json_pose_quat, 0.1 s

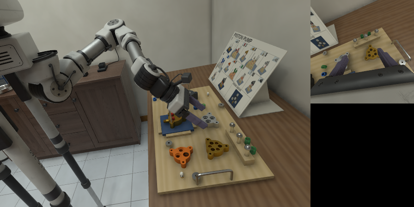R 663 -271 141, 60 -40 -70, -56 -83 0, 88. Base. Camera 377 -665 504, 27 81 -52, 90 -41 -17
{"arm": {"position": [0.663, -0.271, 0.141], "rotation": [0.114, 0.881, -0.269, 0.373], "gripper": 0.088}, "base": [0.000, 0.000, 0.000]}

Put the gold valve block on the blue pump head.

{"arm": {"position": [0.664, -0.300, 0.111], "rotation": [0.050, 0.916, -0.130, 0.377]}}
